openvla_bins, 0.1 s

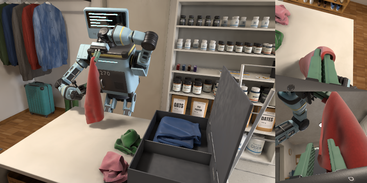R -321 -73 1262, 69 -50 -52, -45 28 -85, 25. L -271 -201 1137, -26 89 -38, -95 -16 27, 3. Base. Camera 1467, 4 -94 -35

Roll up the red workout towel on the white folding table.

132 125 125 128 128 128 57 128 128 128 128 128 128 0 128 128 128
